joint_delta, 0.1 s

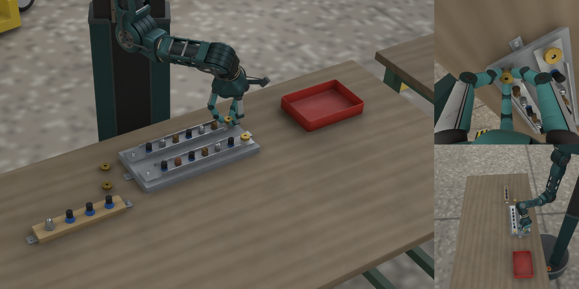R joints -51 -1 103 41 -103 93, 203 268 45, 0 0 -100, 85 -53 0, 19, tips 0 -18 152, 15 9 152, -16 9 152. Torso joints 813. Base. Camera 1784 60 1229, -77 9 -63, 8 100 4

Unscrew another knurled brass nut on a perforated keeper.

R503483518496551569502t500498500i501501500m499500500
